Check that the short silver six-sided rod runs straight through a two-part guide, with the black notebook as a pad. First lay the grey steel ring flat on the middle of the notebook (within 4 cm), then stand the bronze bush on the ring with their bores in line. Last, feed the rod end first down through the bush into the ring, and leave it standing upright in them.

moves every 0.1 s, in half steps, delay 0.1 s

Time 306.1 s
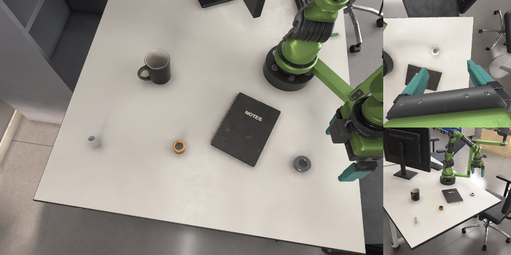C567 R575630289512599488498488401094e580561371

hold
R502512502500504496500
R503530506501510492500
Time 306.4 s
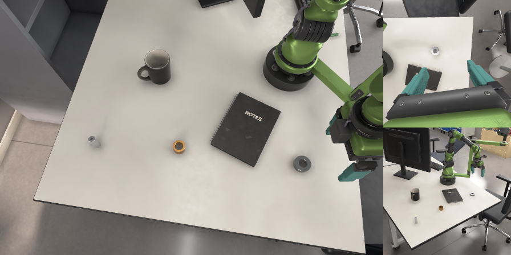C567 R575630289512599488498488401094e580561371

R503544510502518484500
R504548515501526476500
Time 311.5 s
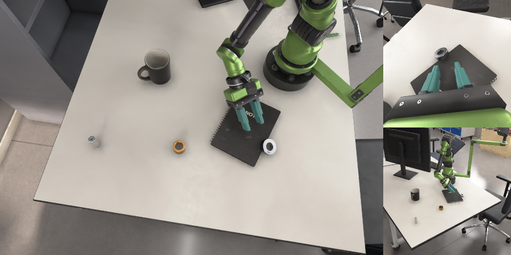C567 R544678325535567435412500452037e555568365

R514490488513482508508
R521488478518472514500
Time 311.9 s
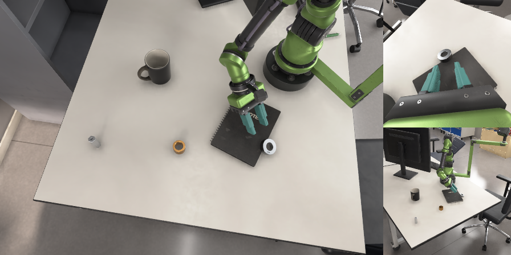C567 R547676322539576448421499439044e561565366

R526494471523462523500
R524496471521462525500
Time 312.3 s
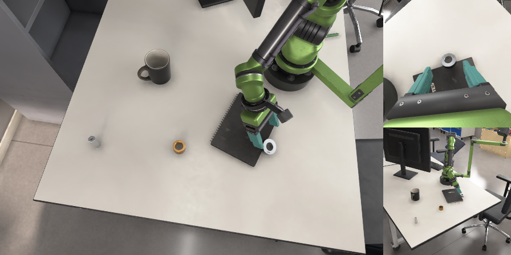C567 R553674316536589473441500419075e568564365

R510510485507482511500
R505508493503490506500
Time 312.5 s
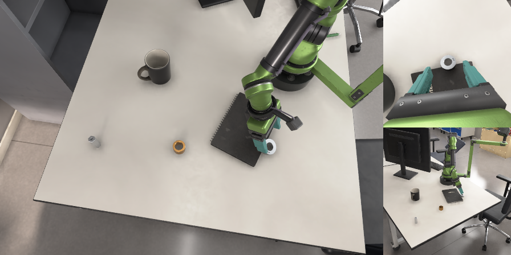C567 R554675314533592480448500414075e570564364

hold
hold
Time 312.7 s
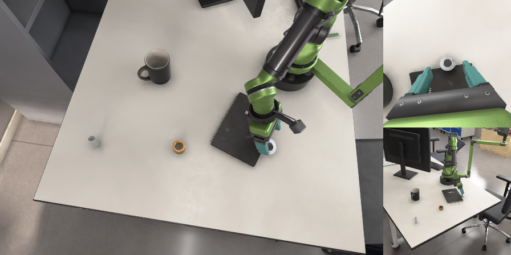C567 R554676313532593482451500413075e570564362

R513514493
R524528485
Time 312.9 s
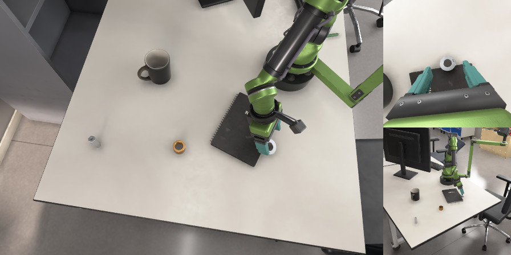C567 R554676313532593481451500413075e570564362

R522538487
R511542493498500502483
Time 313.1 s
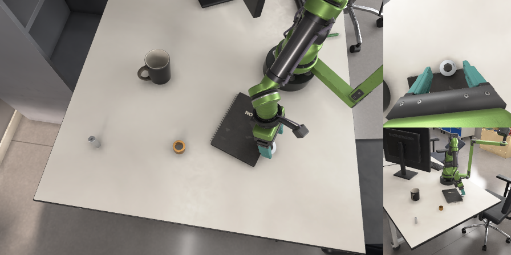C567 R557680311532593482451500413075e570565360

R504538498
R500528500
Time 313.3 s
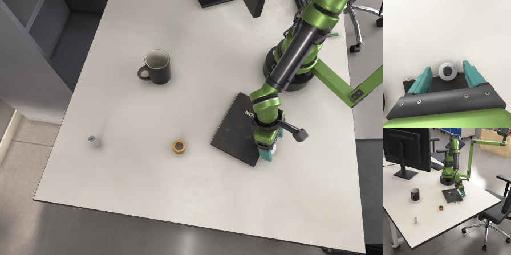C567 R558685311531593481451499413075e568566356

R500514502
R500504500
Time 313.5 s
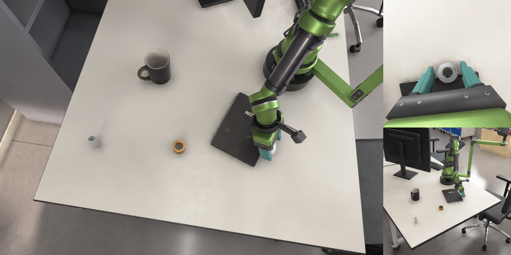C567 R558687311531593481451499413058e567568354

R500500500
R500500500502500500479
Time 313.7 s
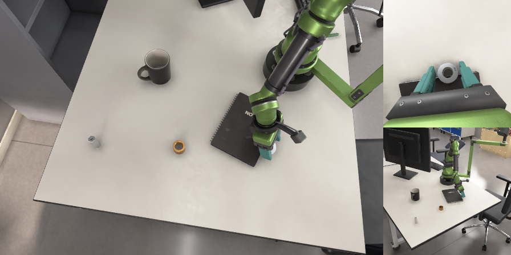C567 R558687311531593481451498413058e567568354

hold
R500500500500500500500
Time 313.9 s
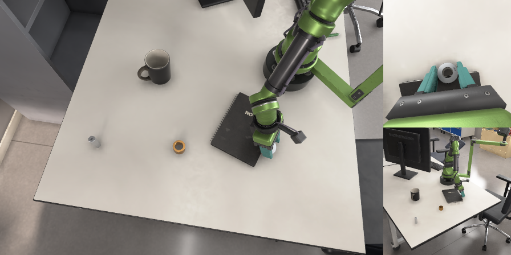C567 R558687311531593481451499413047e567568354

hold
hold
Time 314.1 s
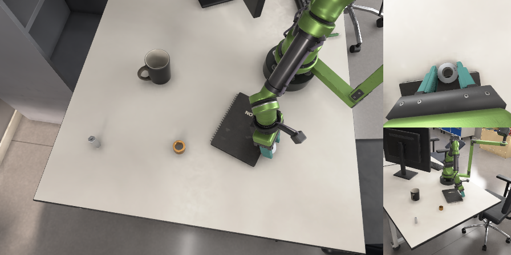C567 R558687311531593481451499413047e567568354

hold
R498480502498502498500
R493460507497506496500
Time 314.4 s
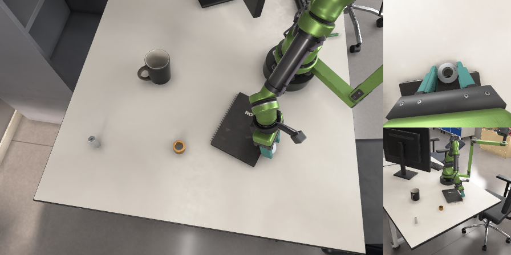C567 R558687311532593481451499413047e567568354

R484458518493518489500
R476468531488528480500
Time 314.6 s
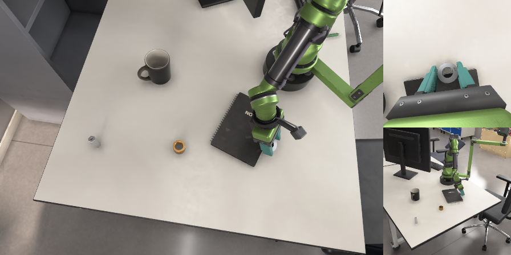C567 R557682312533592478448498415047e568566357

R469478539485534478500
R465486538483536478500
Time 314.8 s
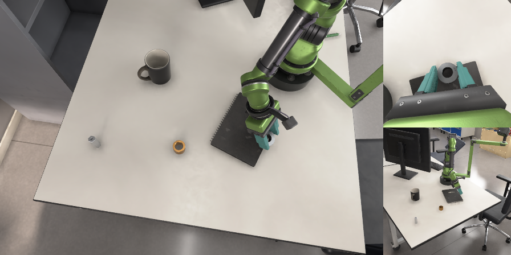C567 R554679316537588469438499422047e567565362

R465492538480536479500
R465496538480536481500
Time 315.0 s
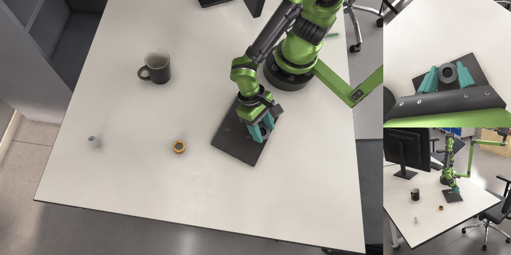C567 R551678320539582458427499431047e565565365

R465500536480534483500
R468506532482530486500
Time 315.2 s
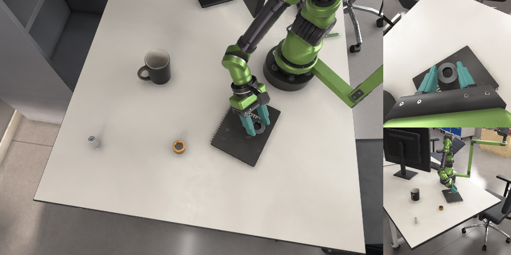C567 R547677324538576447419499442047e561565366

R475510525487522490500
R484512516491516495500
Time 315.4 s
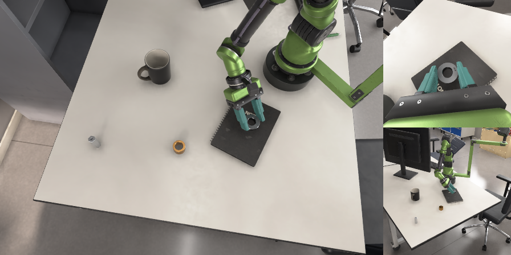C567 R543678328535570438413500451047e556567367

R493508507
R498504504
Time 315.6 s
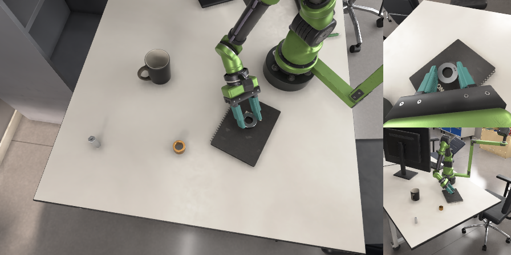C567 R542680329533568434411500455047e552568367

hold
hold
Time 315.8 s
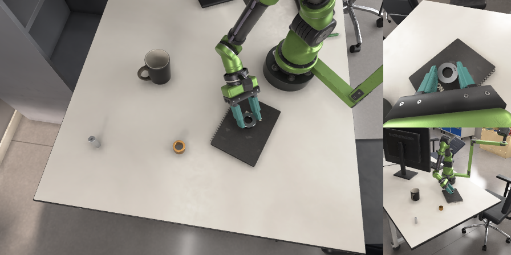C567 R542680329533568434411500455047e552568367

R500514500
R500530500
R502528500
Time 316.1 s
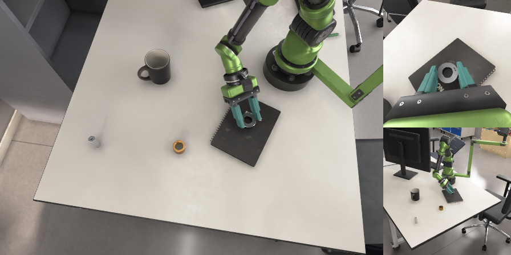C567 R542681329533568434411500455047e551569366

R500518500
R500508500
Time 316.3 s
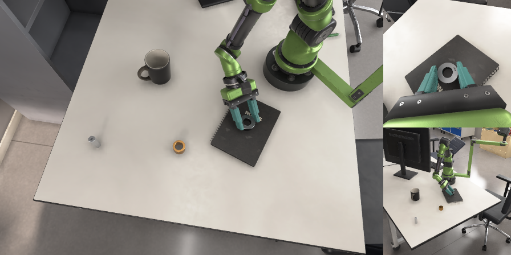C567 R542684329533568434411500455047e547571364

R500502500
R500502500500500498500
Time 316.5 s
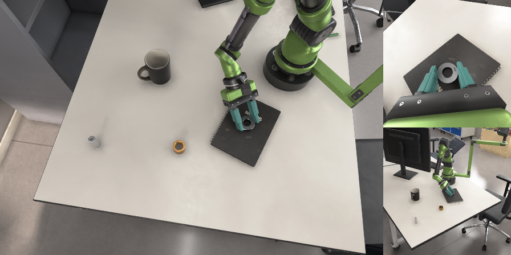C567 R542685329533568434411499455047e546572364

hold
hold
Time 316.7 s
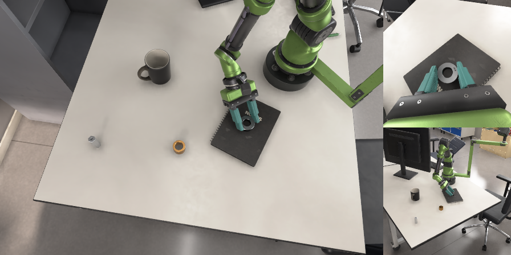C567 R542685329533568434411500455047e546572364

R500500500
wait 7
R500500500500500500522
hold
hold
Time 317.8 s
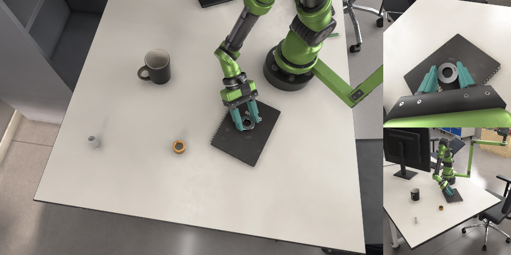C567 R542685329533568434411500455047e546572364

hold
hold
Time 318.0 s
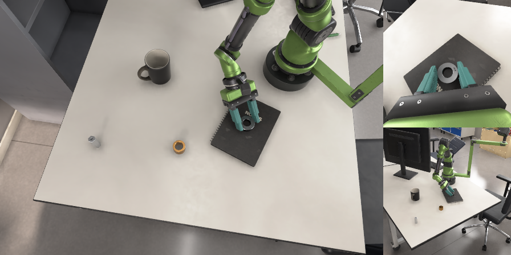C567 R542685329533568434411500455056e546572364

hold
hold
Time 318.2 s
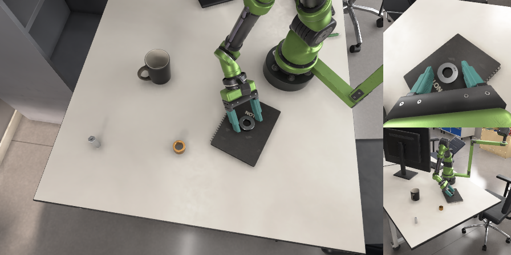C567 R542685329533568434411500455069e546572364

R496486500500502500500
R492464497500506500500
R469456490500518500500
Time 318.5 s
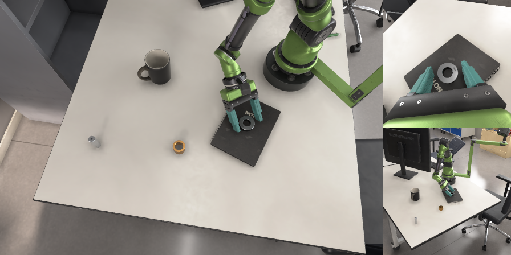C567 R542684329533568434411500455069e547571364

R438462480500536500497
R416474476498548500500
